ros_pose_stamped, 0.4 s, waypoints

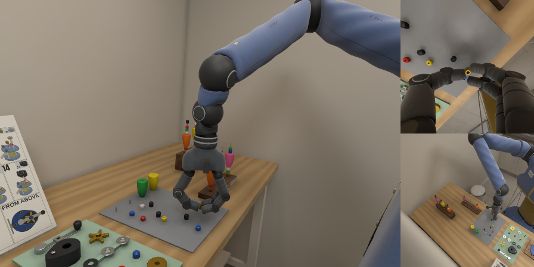R 559 86 41, 0 0 -100, -45 -89 0, 4, tips 0 -15 159, 15 13 161, -15 11 160. Base. Camera 43 453 393, 81 -54 -22, -54 -84 7
pose: {position: {x: 0.5589, y: 0.0861, z: 0.0411}, orientation: {x: 0.972, y: -0.234, z: -0.001, w: 0.002}}
gripper: {position: 0.0040}
thumb: {thumb_x: 0.0000, thumb_y: -0.0146, thumb_z: 0.1586}
index: {index_x: 0.0152, index_y: 0.0132, index_z: 0.1607}
middle: {middle_x: -0.0152, middle_y: 0.0105, middle_z: 0.1601}
base: {forward: 0.0000, left: 0.0000, turn_left: 0.000}

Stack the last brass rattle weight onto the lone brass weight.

pose: {position: {x: 0.6305, y: 0.0029, z: 0.1493}, orientation: {x: 0.930, y: -0.367, z: -0.003, w: 0.005}}
gripper: {position: 0.0020}
thumb: {thumb_x: 0.0000, thumb_y: -0.0135, thumb_z: 0.1582}
index: {index_x: 0.0152, index_y: 0.0113, index_z: 0.1600}
middle: {middle_x: -0.0152, middle_y: 0.0111, middle_z: 0.1600}
base: {forward: 0.0000, left: 0.0001, turn_left: 0.000}
